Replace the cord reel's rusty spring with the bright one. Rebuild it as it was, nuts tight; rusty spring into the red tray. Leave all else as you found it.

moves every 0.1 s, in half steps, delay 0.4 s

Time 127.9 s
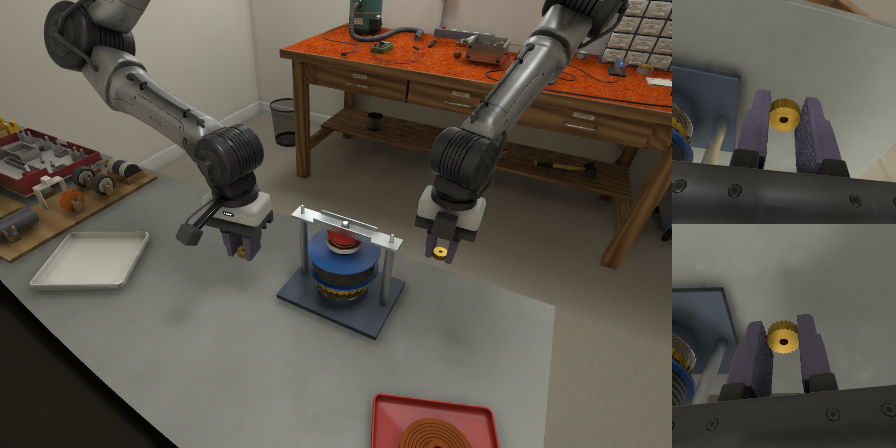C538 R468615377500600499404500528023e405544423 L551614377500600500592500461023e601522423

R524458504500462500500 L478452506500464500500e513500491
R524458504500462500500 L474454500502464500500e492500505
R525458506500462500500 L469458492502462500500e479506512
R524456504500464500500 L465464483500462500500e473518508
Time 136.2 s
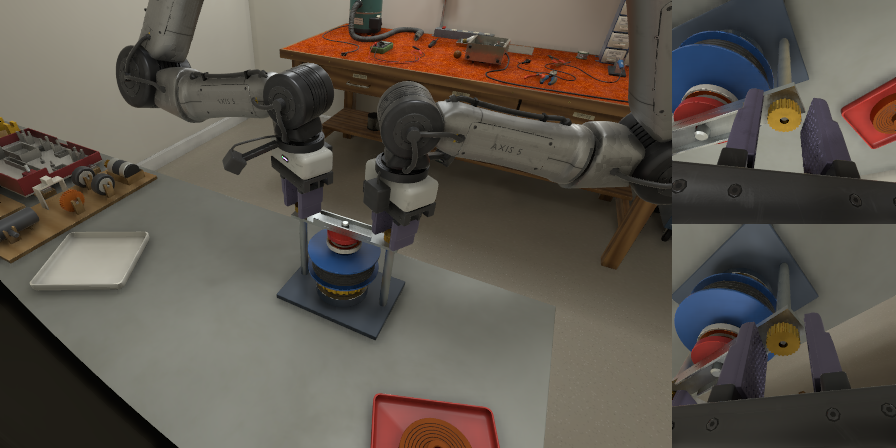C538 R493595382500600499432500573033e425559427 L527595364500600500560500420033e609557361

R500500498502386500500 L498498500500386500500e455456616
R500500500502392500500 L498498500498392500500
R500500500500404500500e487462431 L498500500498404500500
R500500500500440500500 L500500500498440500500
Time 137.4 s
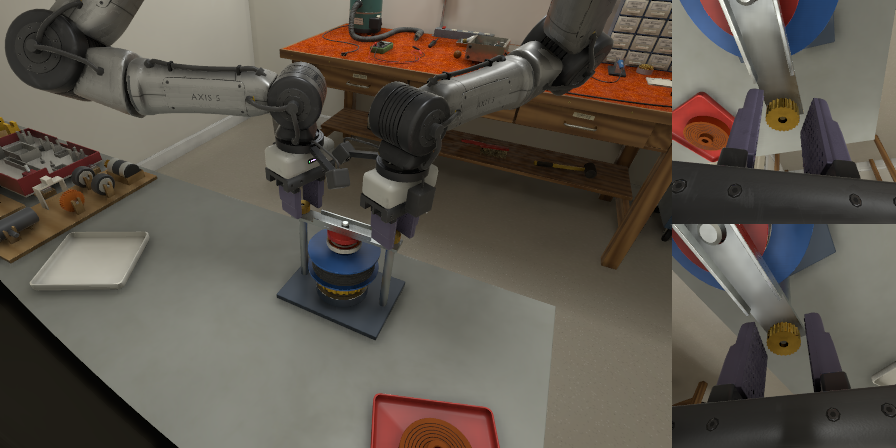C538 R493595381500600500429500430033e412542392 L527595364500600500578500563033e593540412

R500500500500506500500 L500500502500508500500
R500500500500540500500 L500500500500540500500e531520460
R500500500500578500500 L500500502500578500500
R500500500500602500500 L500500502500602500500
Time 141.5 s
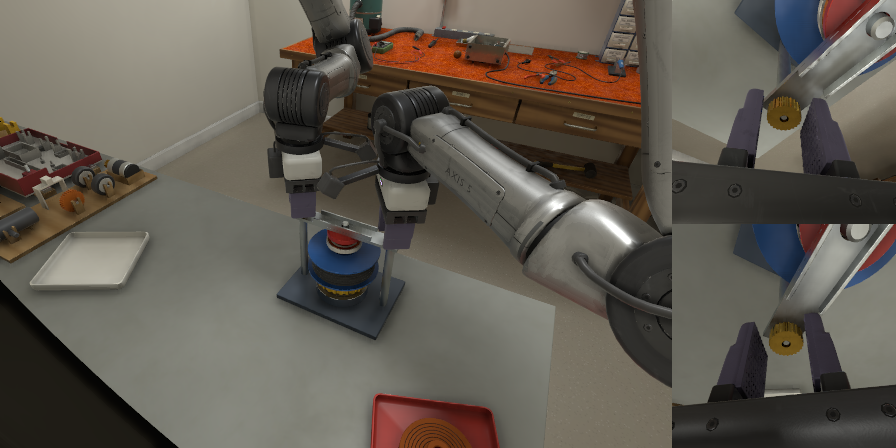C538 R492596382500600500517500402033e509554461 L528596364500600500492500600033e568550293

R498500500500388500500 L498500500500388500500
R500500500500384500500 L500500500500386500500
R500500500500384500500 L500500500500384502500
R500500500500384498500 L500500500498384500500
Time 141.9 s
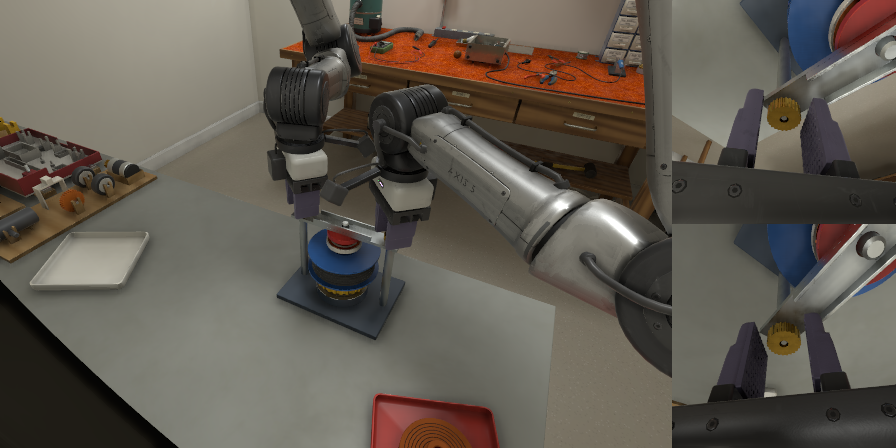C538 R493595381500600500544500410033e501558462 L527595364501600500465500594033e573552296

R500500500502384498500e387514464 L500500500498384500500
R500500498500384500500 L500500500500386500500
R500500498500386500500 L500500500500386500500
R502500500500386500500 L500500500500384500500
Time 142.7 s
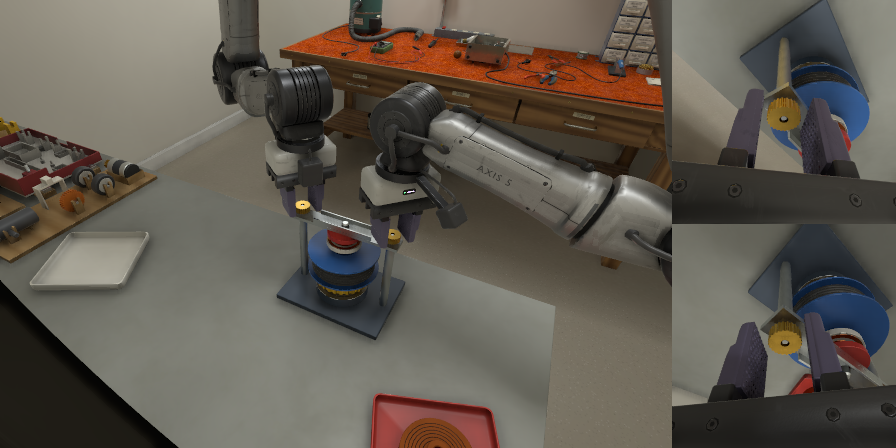C538 R493595381499600499586501552033e455566452 L527595364500600501409501458033e597559321

R500500500500384500500 L500500500500384500500
R500500498500384500500 L500500500498384500500
R500498500500386500500 L500500500498386500500
R500498500500386500500 L500500502498386500500
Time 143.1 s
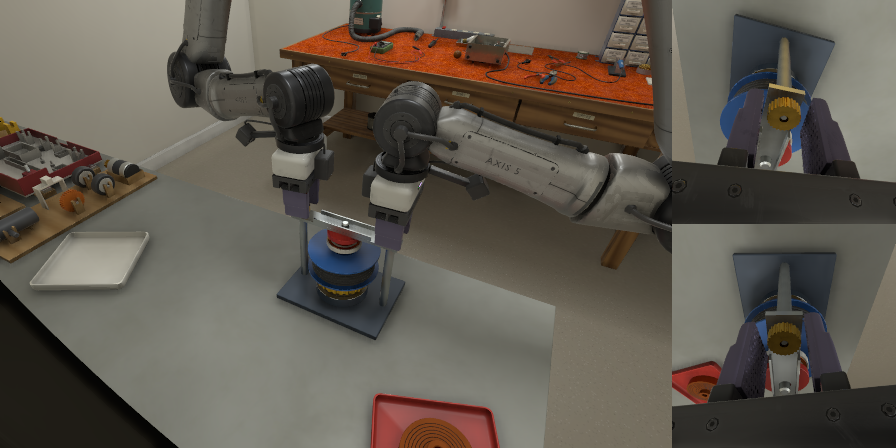C538 R493595381500600499519501598033e438564441 L527595364500600501470501405033e605559339

R500500500500384500500 L500500500500386500500
R500500498502384500500 L500500502500384500500e487472619
R500500498502384500500 L498500500498384500500
R500500500500384500500 L498500500498384500500
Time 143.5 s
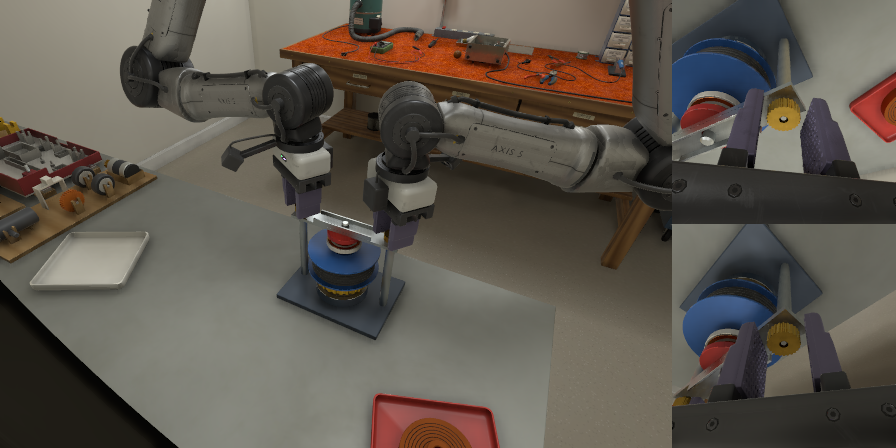C538 R493595382500600499440501580033e425559427 L527595364500600500551500414033e609557361

R500500500500386500500e474458424 L500500500500386500500
R500498500502392500500 L500498502500392500500e450454606
R500498500502404500500 L500498500498404500500
R500500500500440498500 L498500500498440500500
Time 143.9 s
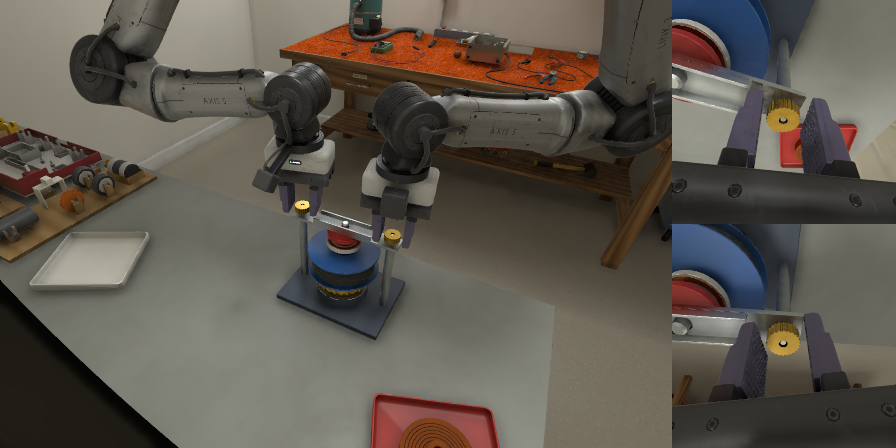C538 R493595381500600500400500509033e416552410 L527595364500600500598500480033e606551386

L500500500
hold
R500500498500500500467 L500500500500502500467
R500500500
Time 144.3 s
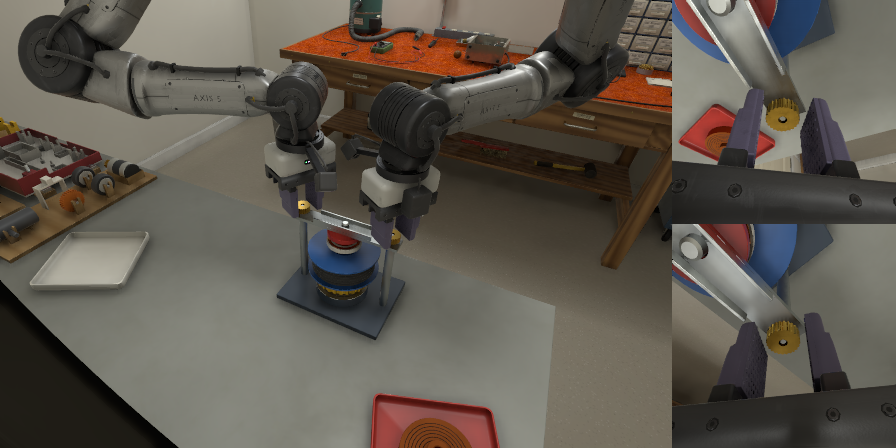C538 R492595381500600500422500437033e412543394 L527595364500600500584500554033e595542409

hold
hold
L500500500500500500500
hold
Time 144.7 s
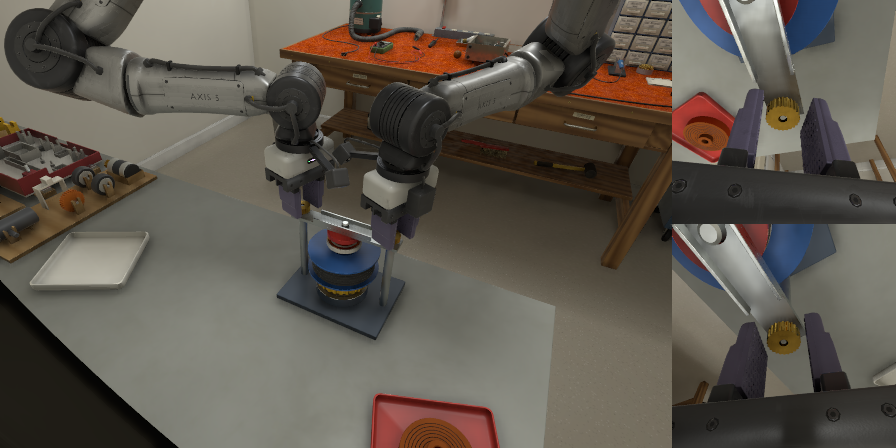C538 R493595381501600500429500430033e411542392 L528595364500600500578500563033e593540411

R500500500500508500500 L500500500500506500500
R500500500500540500500 L500498500500540500500
R500500500500578500500 L500498500500578500500e550536424
R500500498500602500500 L500498500500602500500
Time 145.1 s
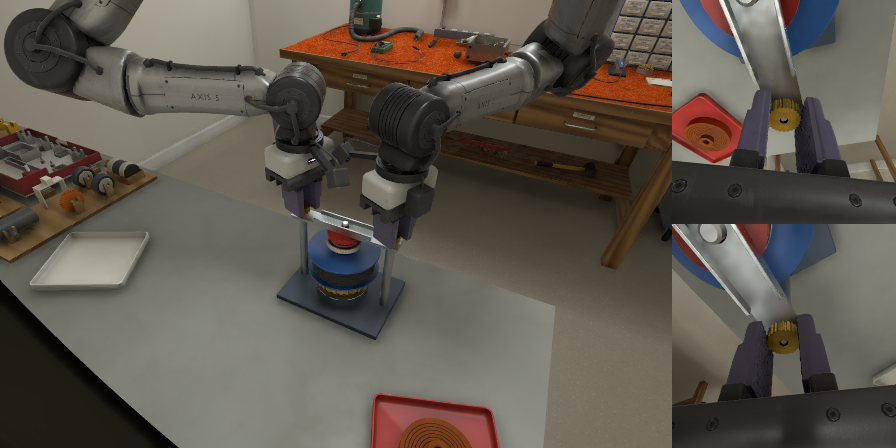C538 R493595382501600500429500429023e412542392 L527596364500600500578500562023e593541411

R500500498500612500500 L500498500500612500500
R500500498500616500500 L500498500500616500500e543542378
R500500498500616500500 L500498500500614500500
R500500498500616500500e542538581 L500498500500614500500
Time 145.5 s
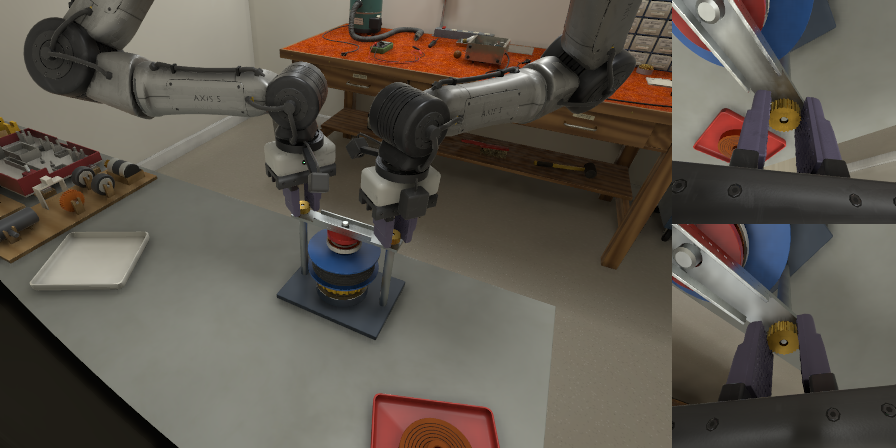C538 R493595382501600500408500460023e412545398 L527596364500600500595500530023e598544404

R500500498500614500500 L500498500500616500500
R498500498500614500500 L500498500500616500500
R498500498500616500500 L500498500500614500500
R498500498500616500500 L500498500500614500500
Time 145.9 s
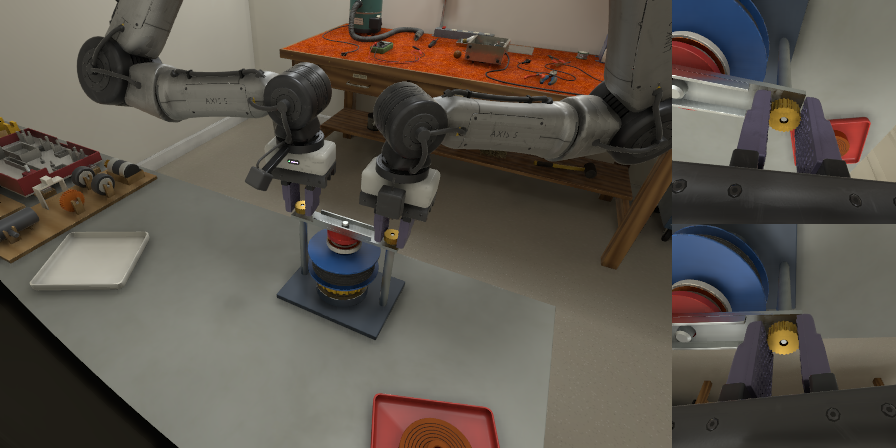C538 R493595382500600500409500541023e418554415 L527596364500600500587500450023e607553380

R498500498500616500500 L500498500500616500500e476510390
R498500500500616500500 L500498500500616500500
R498500500500616500500 L500498500500616500500
R498500500500616500500 L500498500500614500500
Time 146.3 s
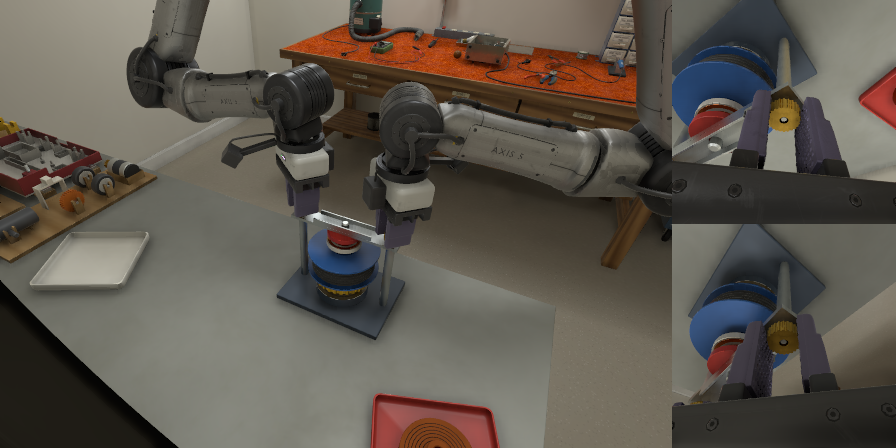C538 R493595382500600500469500595023e428560430 L527596364500600500521500402023e608558356

R498500500500616500500 L500498500500614500500
R498500500500614500500 L500498500500616500500
R498500500500614500500 L500498500500616500500
R498500500500616500500 L500498500500614500500
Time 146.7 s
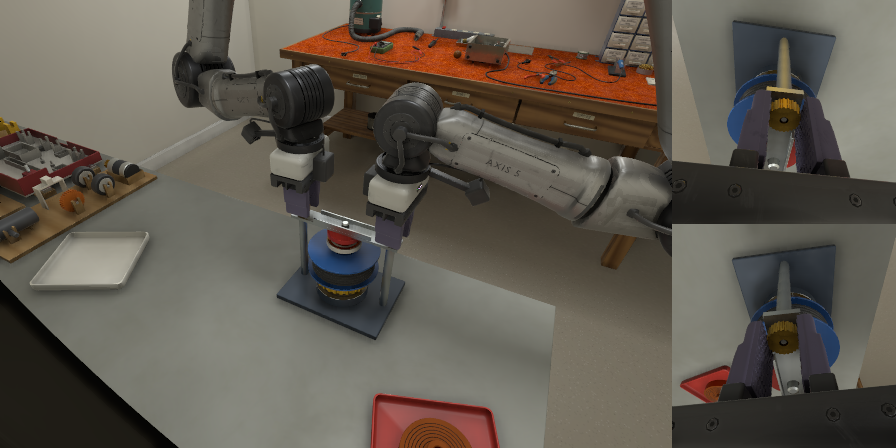C538 R493595381500600500550500587023e442564444 L527596364500600500442500419023e603559334

R498500500500616500500 L500498500500616500500
R500500500500616500500 L500498500500616500500
R500500500500616500500 L500498500500616500500
R500500500500614500500 L500498502500614500500
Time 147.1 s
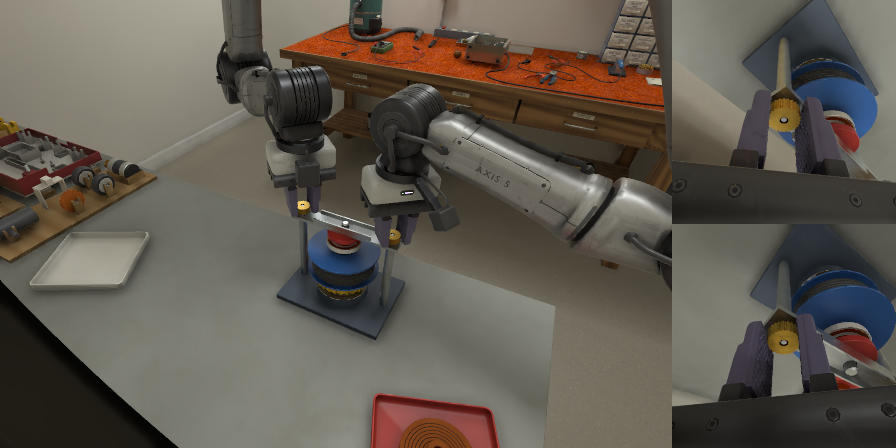C538 R493596381500600500598500522023e459565454 L527596364500600500401500488023e594558317

R500500500502614500500 L500498502500614500500
R500500500500610500500 L500498500500610500500
R500500500500596500500 L500498500500598500500
R500500500500560500500 L500498500500560500500
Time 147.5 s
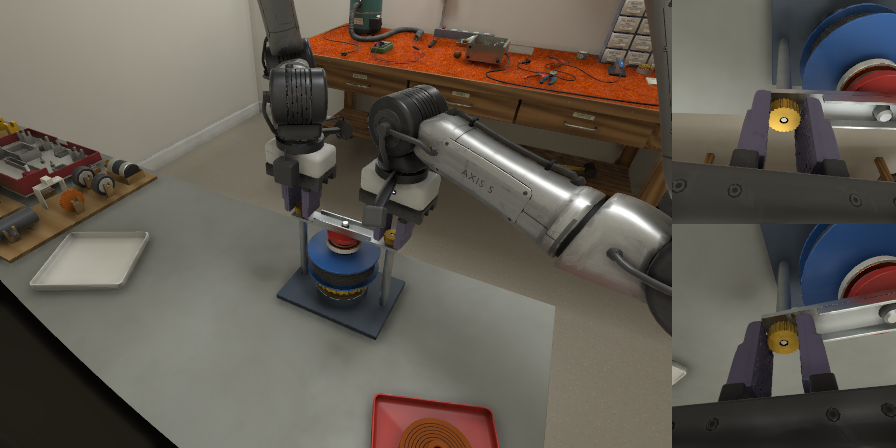C538 R493596381500600500582500442023e482563461 L527596364500600500425500566023e583555304

L500498500500522500500
hold
hold
R500500500500498500510 L500498500500500500510
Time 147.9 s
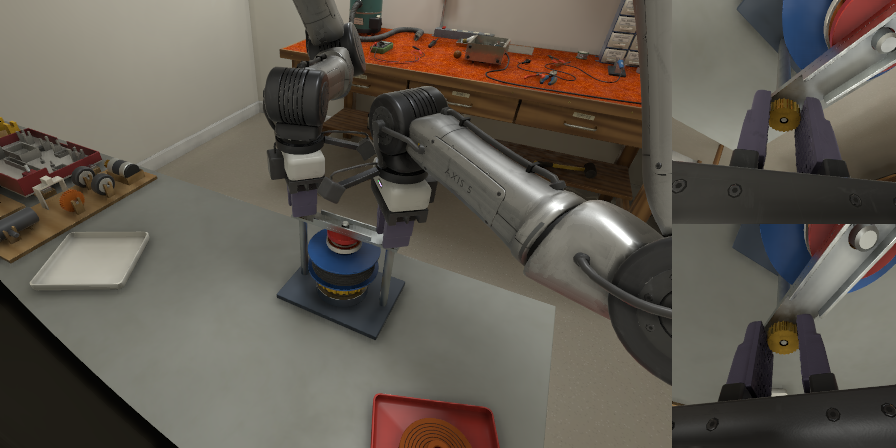C538 R493596381500600500522500403023e506556462 L527596364500600500488500599023e569551293

hold
hold
hold
hold
R502498498
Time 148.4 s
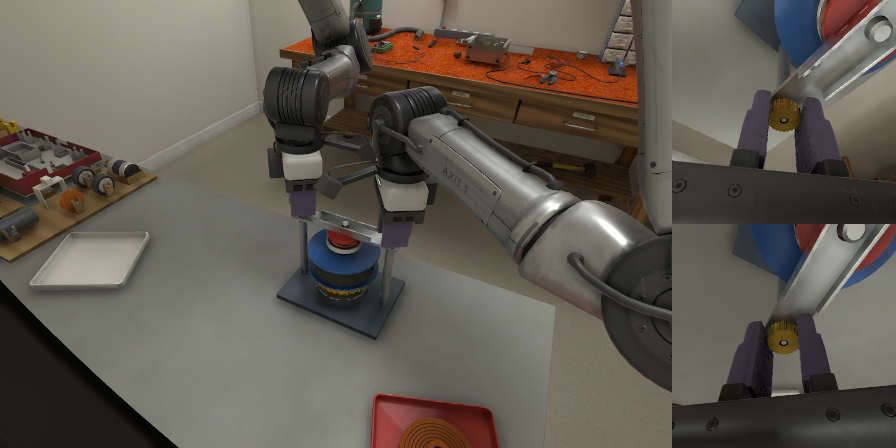C538 R493596381500600500518500402023e509555461 L527596364500600500493500600023e567550292

R502498498500478500500 L498500502500478500500
R502498498500440500500e436524507 L498500502500440500500
R500498500500408500500 L500500502500406500500
R498500500500392500500 L500500500500390500500
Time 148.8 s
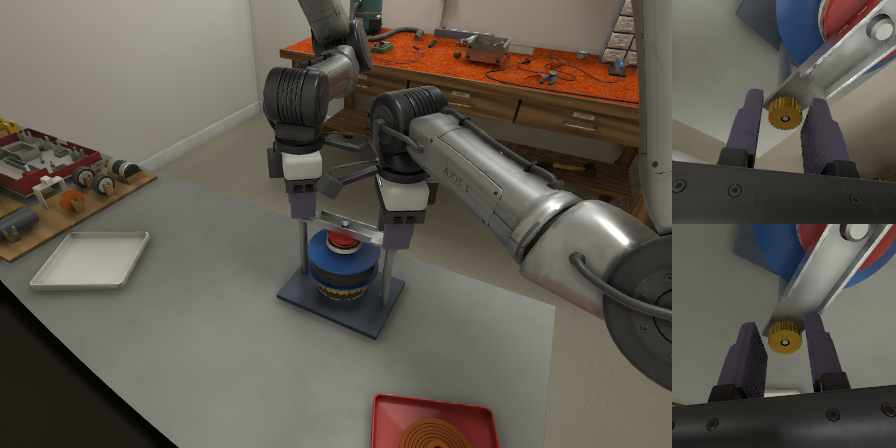C538 R492596382500600500518500402033e509555461 L528596363500600500493500600033e567550292

R500500500500386500500 L500498500500386500500
R500500500500384500500e378528483 L500498500498386500500
R500500500500384500500 L500500500498386500500
R498500500502386500500 L500500500500384500500
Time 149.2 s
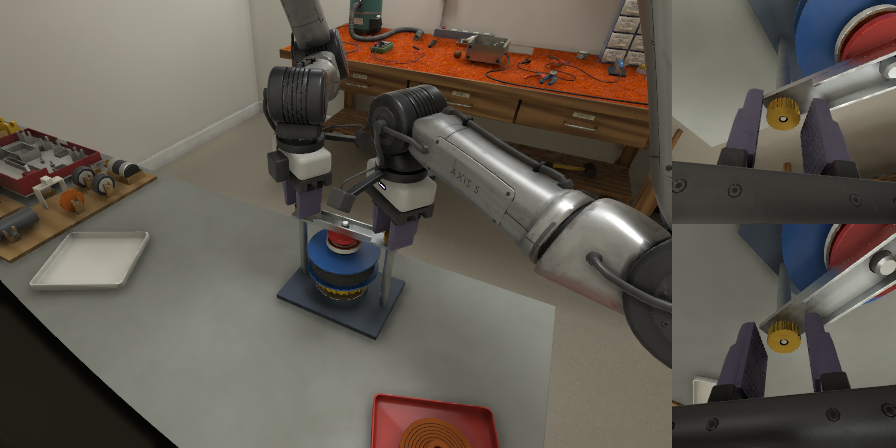C538 R493595382500600500561501421033e498559462 L527595364501600500448500585033e574553297

R500500498502386498500 L500500500500384502500
R500500498500384498500 L500500500498384500500
R500500500500384500500 L500500500498384500500
R500500500500384500500 L500500500500384500500
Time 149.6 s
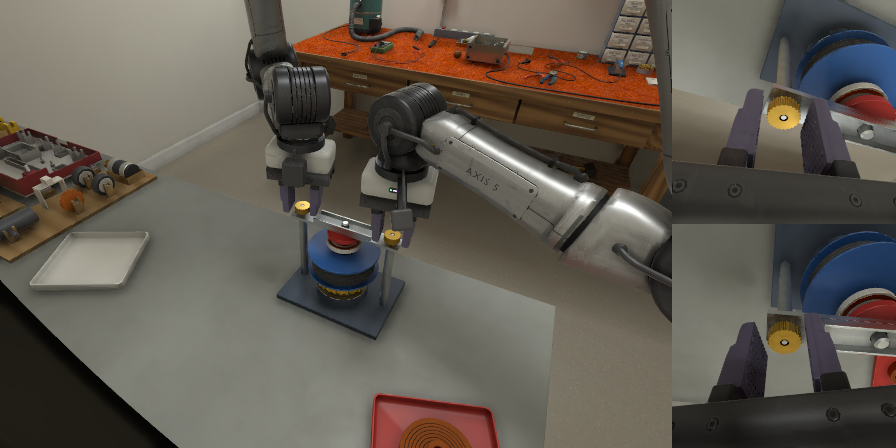C538 R493595382499600500600501492033e473565459 L527595364501600500402501519033e587557308

R500500500502386500500 L500500500500386500500
R500500500502386500500 L498500500500386500500
R500500500500384498500 L498500502498384500500
R500500500500384498500 L502500500498384500500
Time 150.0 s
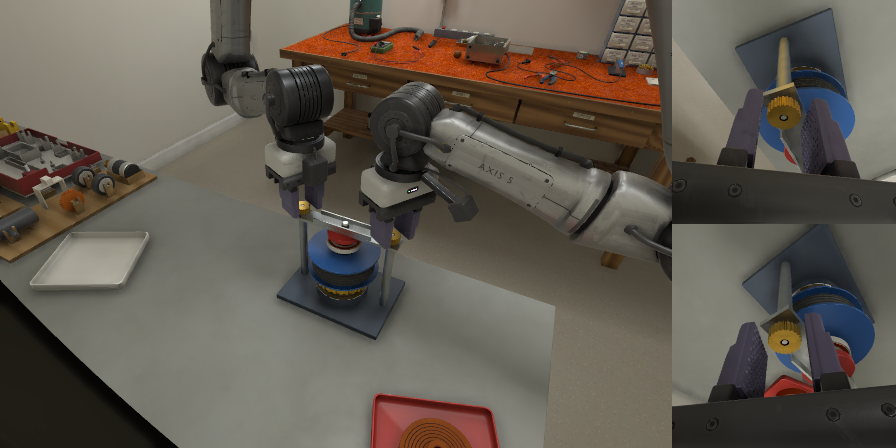C538 R492595382499600499573501568033e453566451 L527595364500600500420500440033e597559323

R500498500500386500500 L500500500500386500500
R502498498500386500500 L500500500500386500500
R500500500502384500500 L500500500500384500500
R500500500502384500500 L500500502498384500500
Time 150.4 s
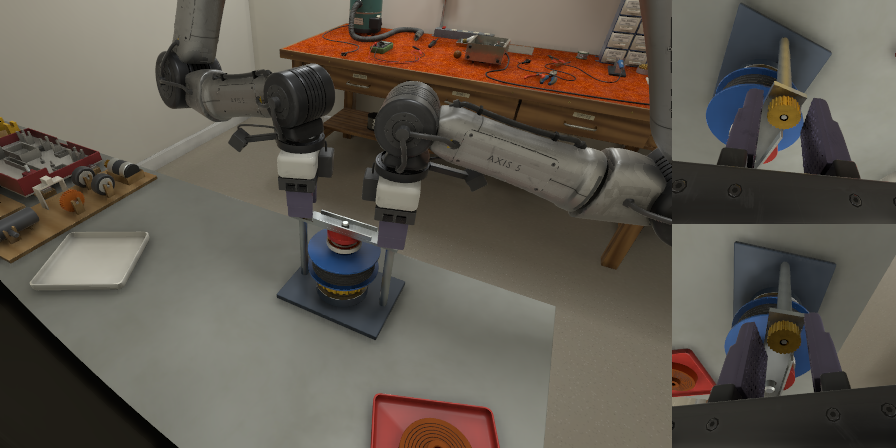C538 R493595381500600499498501600033e436563439 L527595364500600500491500400033e605559341

R500500500500384500500 L500500500498386500500
R500500500500386498500 L500500500498386500500
R500500500502386498500 L498500500500384500500
R500498498502384500500e472458420 L498498502500384500500e461458619
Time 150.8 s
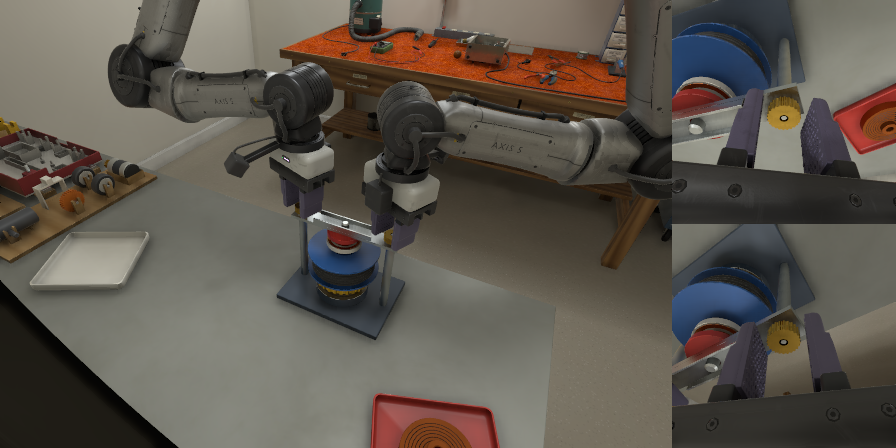C538 R493595382500600500425500566033e424558424 L527595364500600501568501427033e609557364

R500498500500388500500 L500498500498388500500
R500500500500394500500 L500500500498396500500
R500500500500420500500 L500500500500422500500
R498500498500460500500 L498498500500460500500
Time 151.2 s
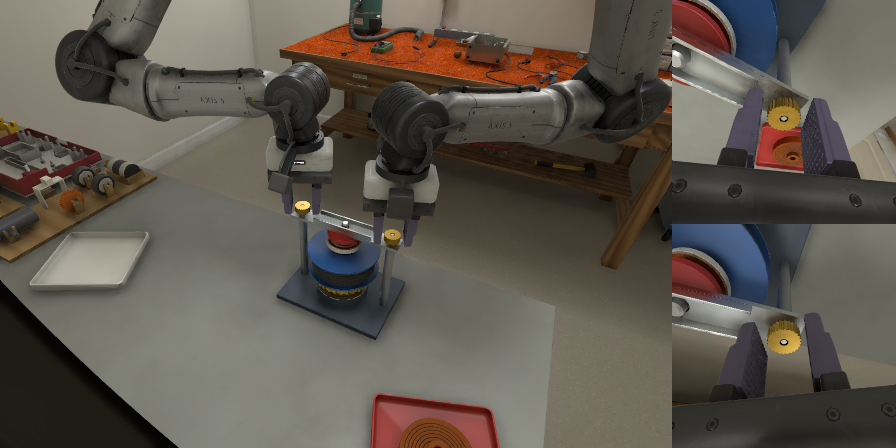C538 R493595382500600500401500489033e415551408 L527595364500600501600500501033e605550390

R500500500 L500498500
hold
R500500500502502500467 L500500500498502500467
hold
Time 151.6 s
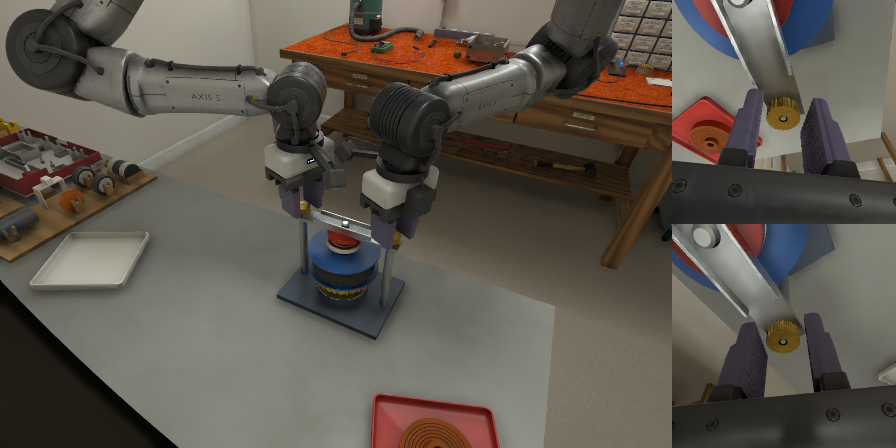C538 R492595381500600500428500430033e412542392 L527595364500600500579500562033e594541410

hold
hold
hold
hold
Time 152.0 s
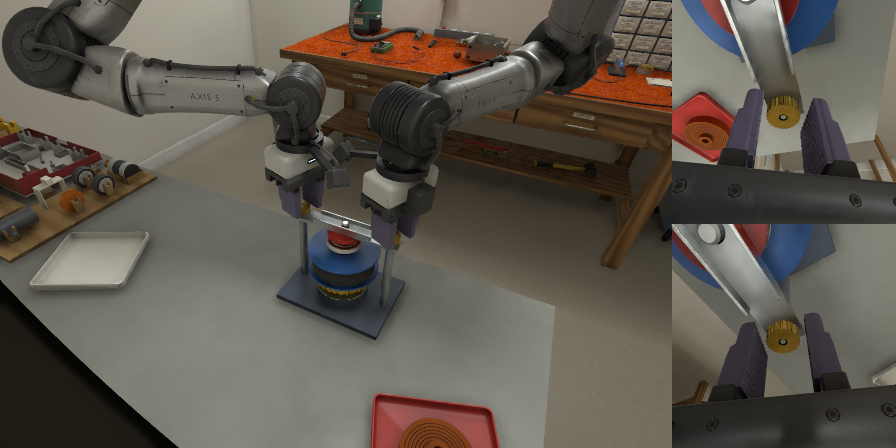C538 R492595381500600501429500430033e412541391 L527595364500600499578500563033e593540412

hold
hold
R500500498498522500500 L500500500502522500500e518514475
R500500498498560500500 L500500500502560500500
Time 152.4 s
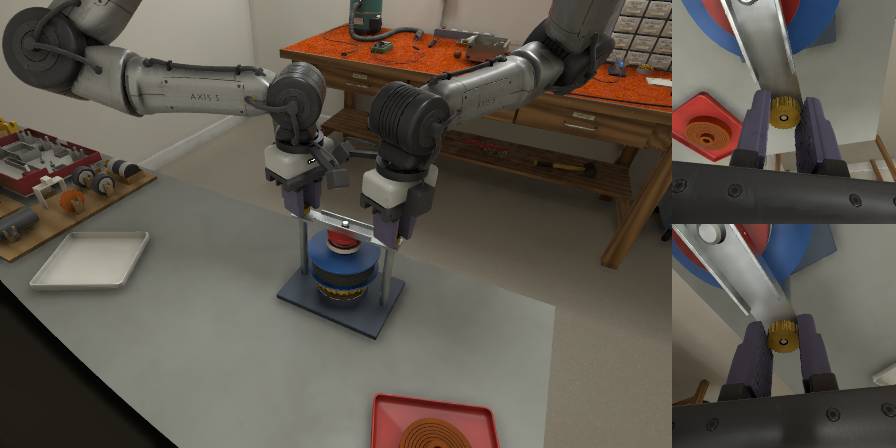C538 R493595382500600501429501430024e412541391 L527595364500600499578501563023e593540412

R500500498500592500500e514542575 L500500500500592500500
R500500498500608500500 L500500500500608500500
R500500498498614500500 L500500500500614500500e545546380
R500500498498616500500 L500500500500616500500
R500500498500616500500 L500500500500616500500
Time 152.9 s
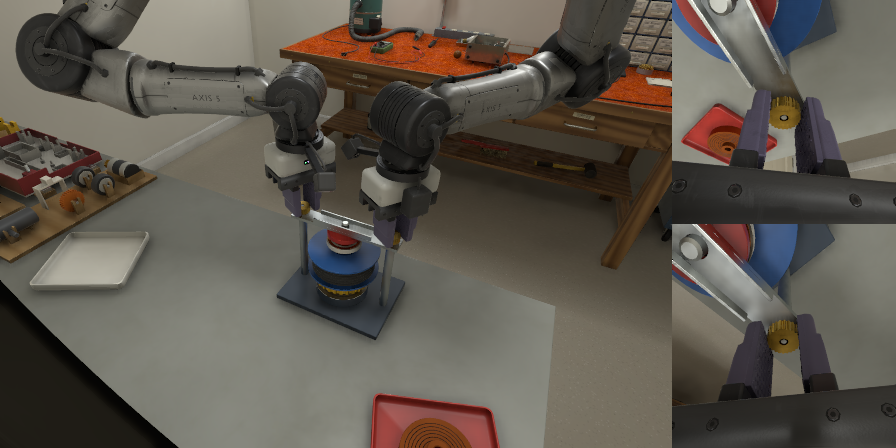C538 R493595382500600500412501452024e412544396 L527595364500600500592500539023e597543406

R500500498500616500500 L500500500500614500500
R500500498500616500500 L500500500500614500500e505524377
R498500498500614500500 L500500500500616500500
R498500498500614500500 L500500500500616500500
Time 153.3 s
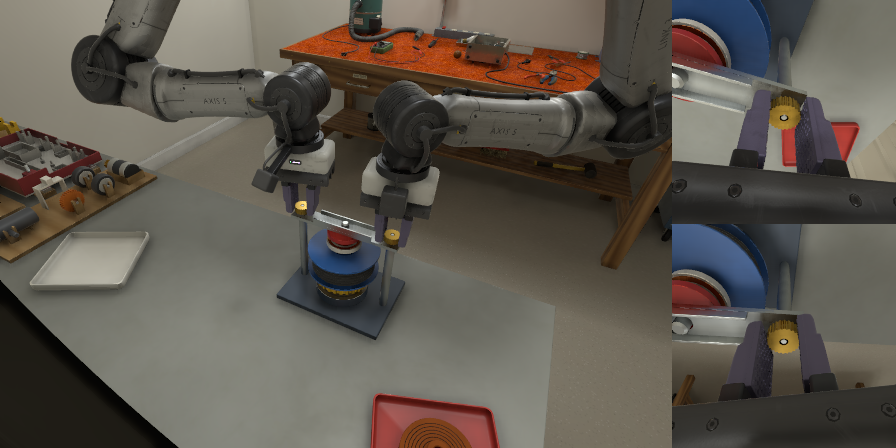C538 R493595382501600500405501531024e417553413 L527595364500600500591500459023e607552383

R498500498500616502500 L500500500500616500500
R498500498500616502500 L500500500500614500500
R498500500500616502500e575518567 L500500500500614500500
R498500500500616500500 L500500500500616500500
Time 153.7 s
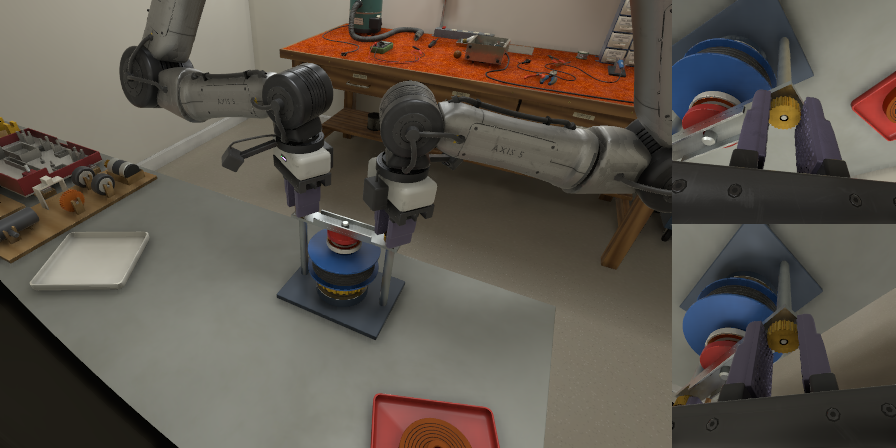C538 R493595382501600500459500591024e426560428 L527595364499600500531500405023e609557358

R498500500500616500500 L500500500500616500500
R498500500500614500500 L500500500498616500500
R498500500500614500500 L500500500498614500500
R498500500500616500500 L500500500500614500500
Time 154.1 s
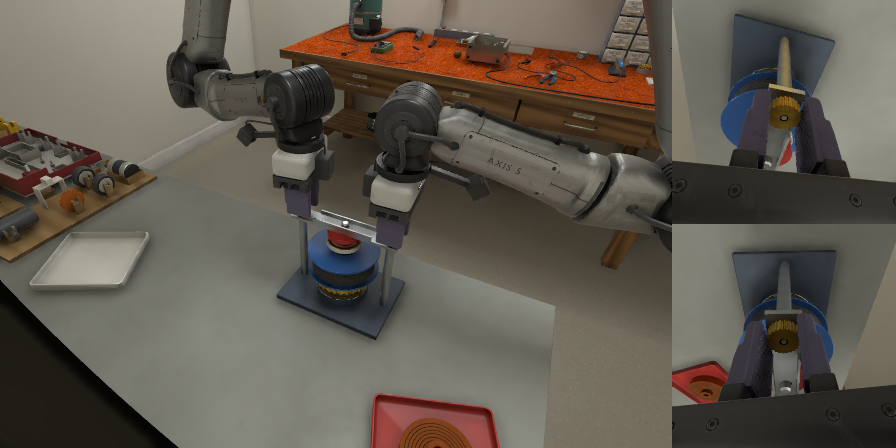C538 R493595381500600500540500592024e440564442 L527595364500600501451500413023e604559336

R498500500500616500500 L500500500500616500500
R500500500500616500500 L500500500500616500500
R500500500502614500500 L500500500500616500500
R500500500502614500500 L500500500500616500500
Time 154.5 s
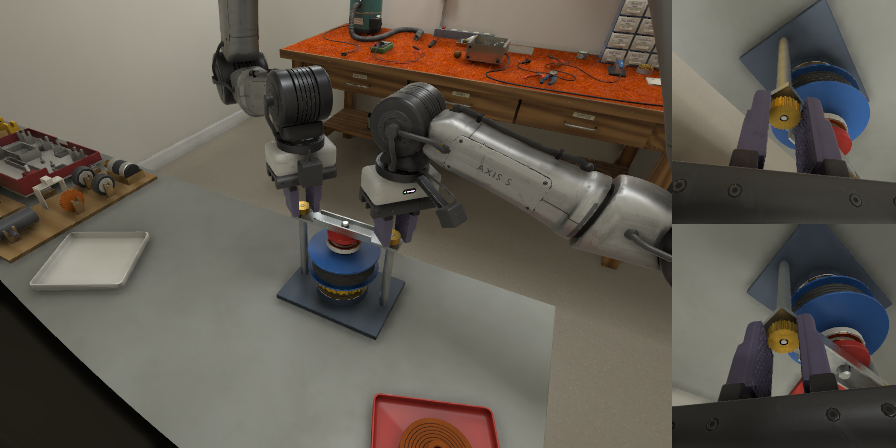C538 R493595381500600500595500532024e457565453 L527595364500600500402500478023e595558319

R500500500500616500500 L498500500500616500500
R500500500500612500500e613468504 L498500500500612500500
R500500500500606500500 L498500500500606500500
R500500500500580500500 L500500500500580500500
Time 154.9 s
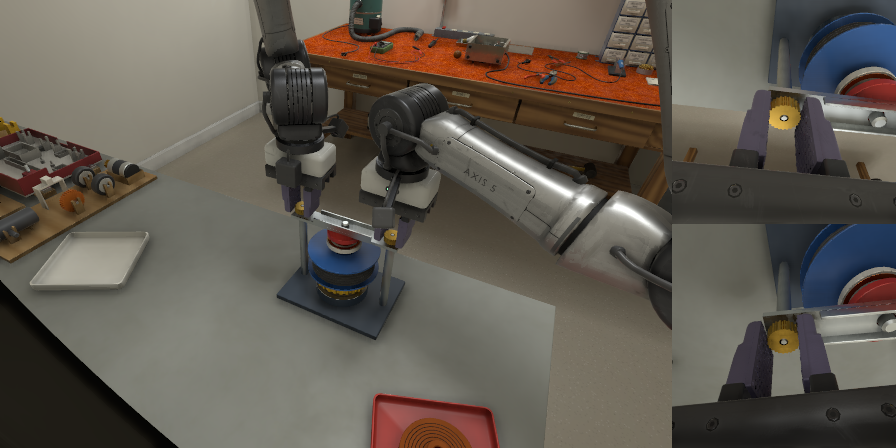C538 R493596381500600500587500451024e480563461 L527595364500600500418500558023e584556305

R500500500500540500500 L500500500500540500500
hold
hold
R500500500500498500510 L500500500500498500510
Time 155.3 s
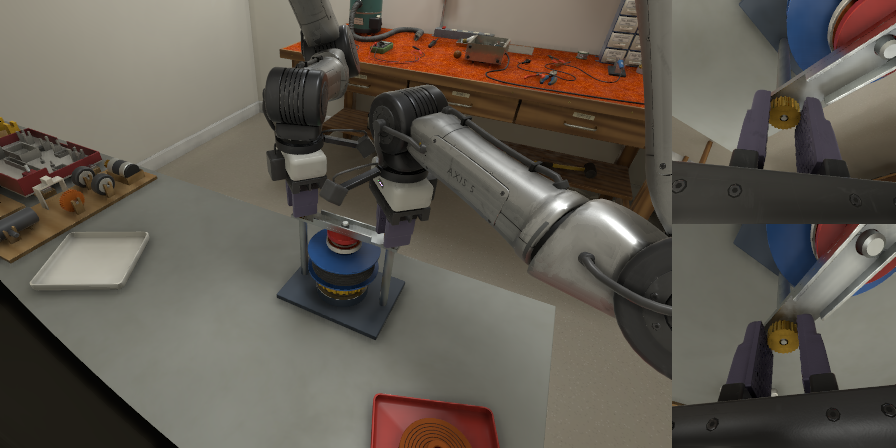C538 R492596381500600500528500404024e503557462 L527595364500600500482500598023e570551294

hold
hold
hold
hold
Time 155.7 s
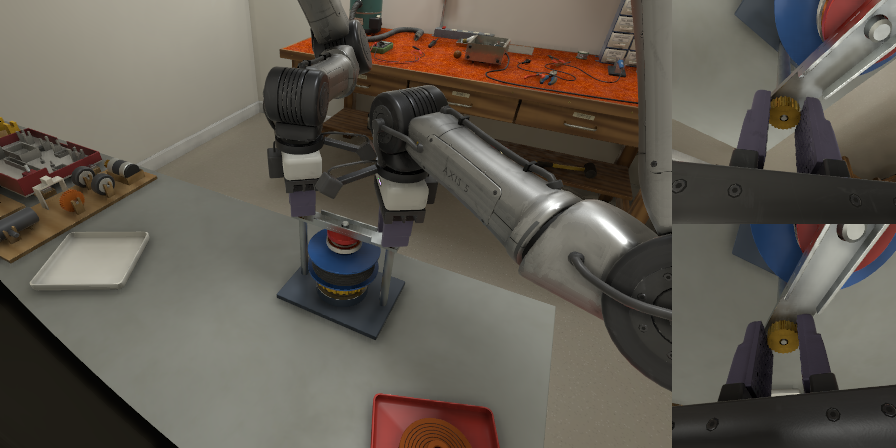C538 R492596381500600500518500402024e509555461 L527595364500600500492500600023e567550292

R502498498
R502498498500494500500 L496500502500494500500
R502498498500460500500 L498498502500460500500
R500500500500422500500e414532508 L498498502500422502500
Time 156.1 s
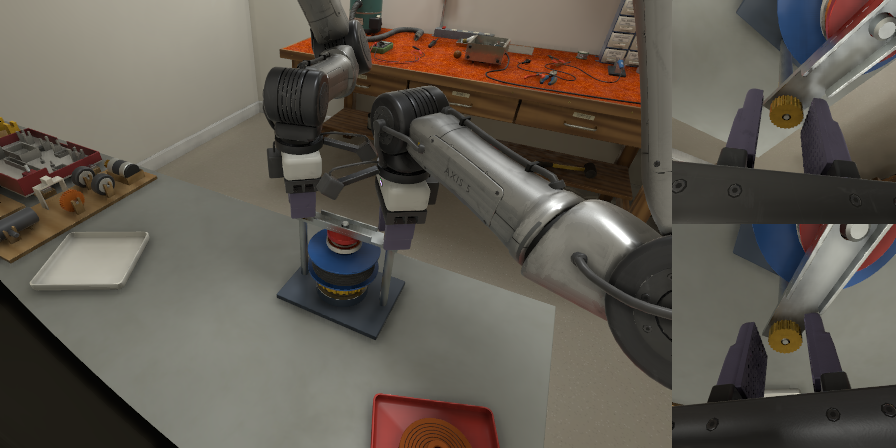C538 R492596382500600500518500402034e509555461 L528596363501600500492500600033e567550292

R498500500500398500500 L500500502500398502500
R498500500500388500500 L500500500500388500500
R500498500500384500500 L500500498500384500500
R500500500500384500500 L500500500500384500500
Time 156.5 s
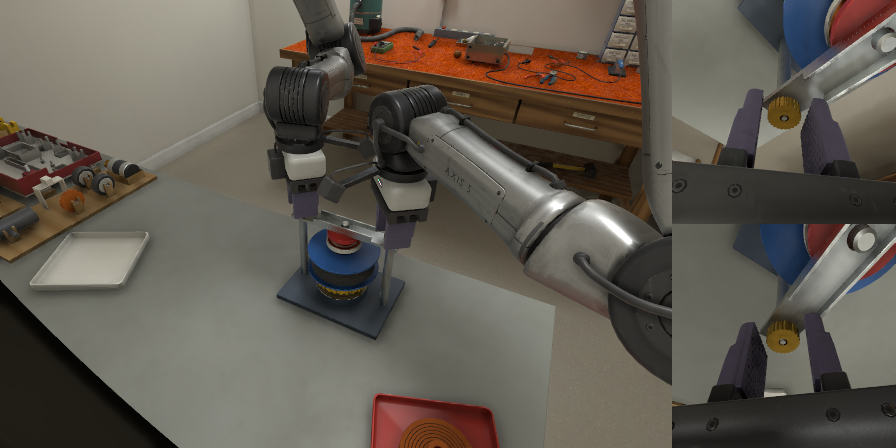C538 R493595381500600500536500407034e506556462 L527595364501600500474500596033e569551293

R500500500500384498500 L500500500500386500500
R500500500500386498500 L500500500498386500500
R500500500500386500500e393508458 L500500500498384500500
R500500498500384500500 L500500500500384500500
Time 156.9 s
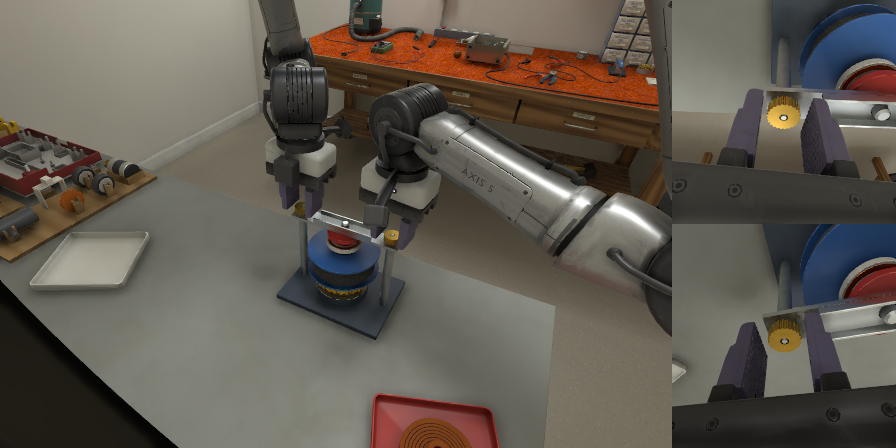C538 R493595382499600500592501461034e483563461 L527595364500600501412500548033e582555303

R500500498502384500500 L500500500500384500500
R500500500502384500500 L500500500500386500500
R500500500500386500500 L500502502500386500500
R500500500500386498500 L498500500498384500500
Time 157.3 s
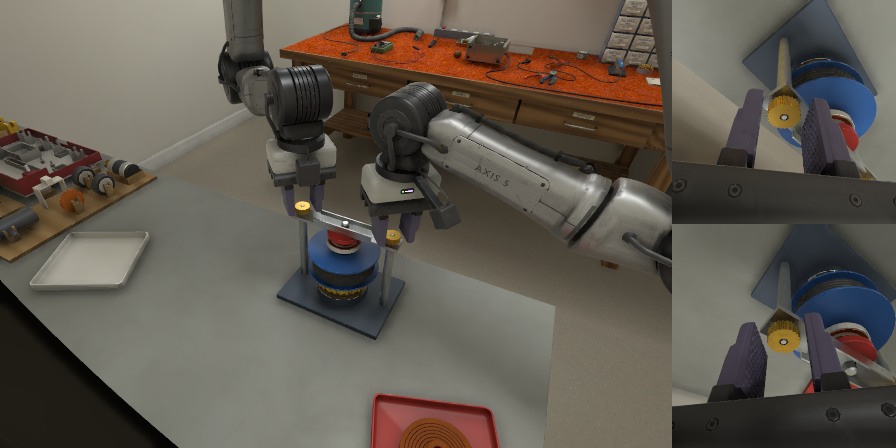C538 R493595382499600499591501542034e460566455 L527595364500600500406500467033e594558317

R500500500500384498500 L500500500498384500500
R500500500500384500500 L500500500500386500500
R500500498500386500500 L500500500500386500500
R500500500502386500500 L500500500500384500500
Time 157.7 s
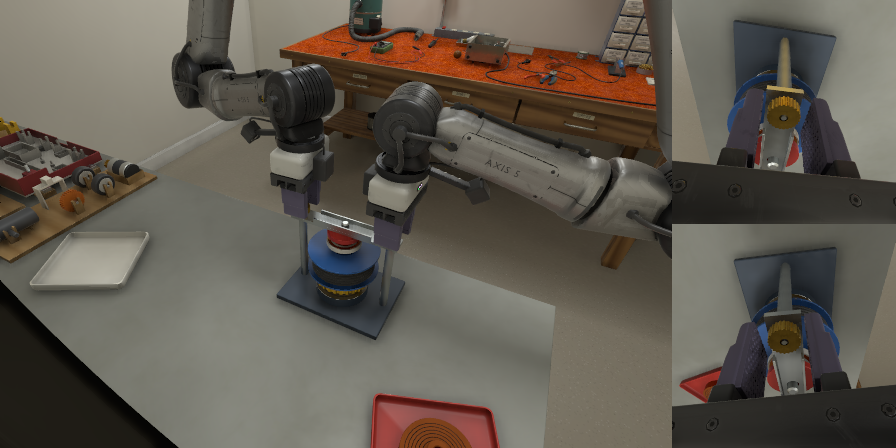C538 R492595381499600499530501596034e441564443 L527595364500600501461501408033e603559333

R500500500502384500500 L500500502498384500500
R500498500500384500500 L500500500498384500500
R500498500500386500500 L500500500498386500500
R500500500500386500500 L500500500500386500500e477466618
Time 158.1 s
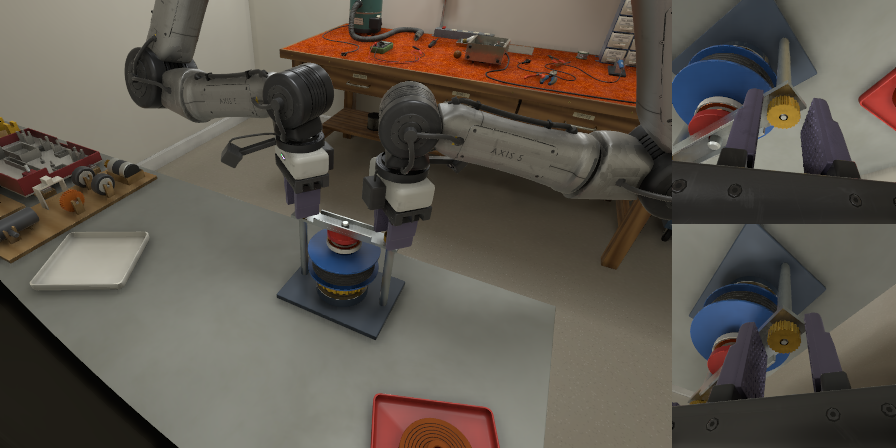C538 R492595381500600499449501586034e427560430 L527595364500600501542501409033e608558355

R500500498502384500500e470460424 L498498502500386500500
R500500498502386500500 L498498500498386500500
R500500500502392498500 L498500502498392500500
R500500500500404498500 L500500500500404500500e449458590
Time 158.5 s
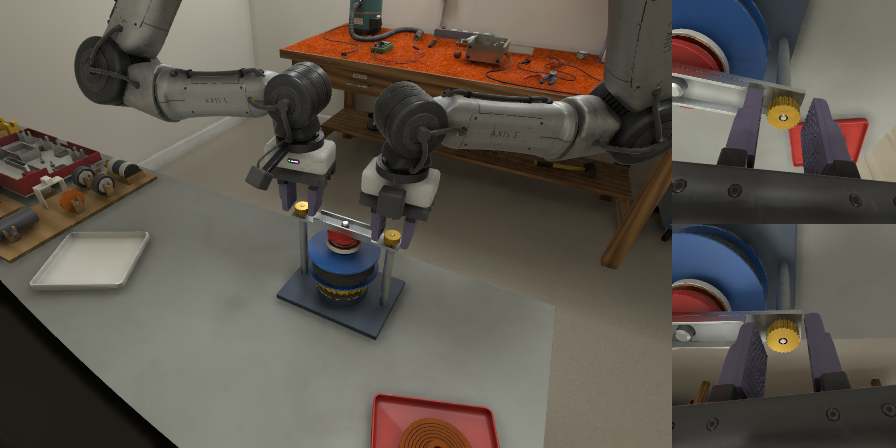C538 R492595382500600499402500520034e418554414 L527595364500600500595500470033e607553380

R500498500500440500500 L500500500500440500500
R502498500500476500500
L500500500498498500500
R500500500500502500467 L498498500498500500467
